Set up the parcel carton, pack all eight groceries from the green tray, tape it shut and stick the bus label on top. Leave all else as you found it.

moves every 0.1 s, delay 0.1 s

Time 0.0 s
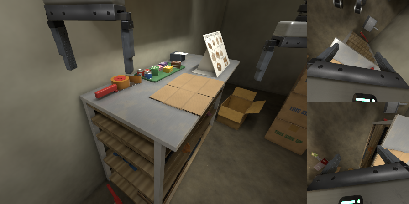C531 R585535334500600500401500517110e603496266 L476522317500600500402500517110e416481281 E510532

hold
R500498500 L500498500
R500492500e500492500 L500492500e500492500
R500484500e500483500 L500484500e500483500
R500477500e500478500 L500477500e500478500
R500473500e498477501 L500473500e501477500
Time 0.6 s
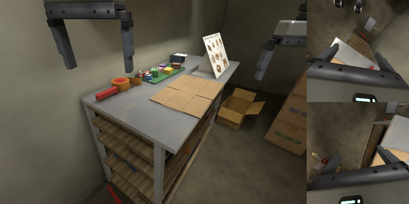C531 R585534334500600500401500517110e603497266 L477521317500600500402500517110e416482281 E510532

R500475500e498478500 L500475500e501478500
R500479500e500480500 L500479500e500480500
R500480500e500480500 L500480500e500480500
R500480500e500480500 L500480500e500480500
R500481500e500480500 L500481500e500480500
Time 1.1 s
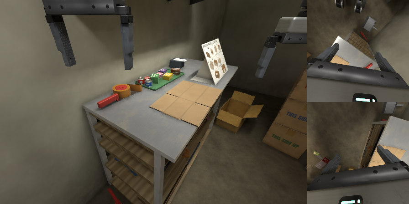C531 R585533334500600500401500517110e603496266 L476520317500600500402500517110e416482281 E510532

R500482500e501480500 L500482500e500480500
R500485500e502481500 L500485500e499481500
R500492500e502488499 L500492500e498487501
hold
hold
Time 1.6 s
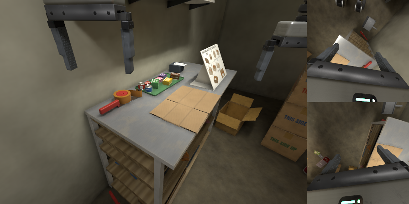C531 R585535334500600500401500517110e603496266 L477522317500600500402500517110e416481281 E510532

hold
hold
R499501499500507500470 L499502501500493500460
R498504498500516500500 L499505504500484500460
R496508496499527500500 L498509507500473500460
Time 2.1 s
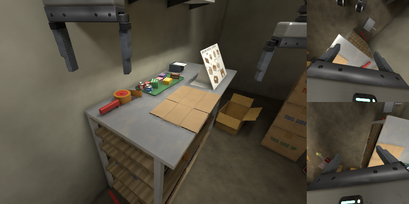C531 R585535334500600500403500525089e604496266 L476523318500600500400500510086e416481281 E510532

R495511494499536500500 L497513509500464500460
R494512493499541499500e501495494 L496515510500459500460e499503503
R494512493499542499500e500494494 L496515510500458500467e497507508
R494511493499542499500e501495494 L496516510500458500500e497508508
R494511492500543500500e501495494 L497516509500457500500e497508507
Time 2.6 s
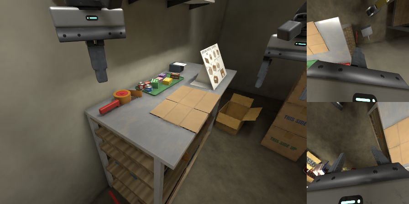C531 R582541330501600498442502582080e605494264 L474530323500600500418500443000e415483282 E510532

R494510492500543500500e504500495 L496516509500457500500e497507506
R494510492500542499500e505503496 L496515509500458500500e497507506
R494511492500542499500e505502496 L496516509500458500500e497507506
R494510491500543499500e506503496 L496516508500458500500e496508505
R494509491500543499500 L495516507500457500500e497507505
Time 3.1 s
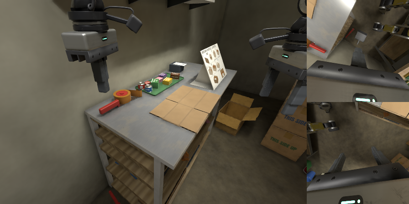C531 R579547326500600498519502598080e606494261 L472539327500600499485499401000e414487286 E510532

R494509491500543499500e506504496 L495516507500457500500e496508505
R494508491501543499500 L495516507500458500500e496508505
R494509491501542500500e506503495 L495516507500458501500e497508505
R494508490501542500500e506504495 L495516507500457501500e497508505
R494508490501543500500e505502495 L495516507501457500500e496509505
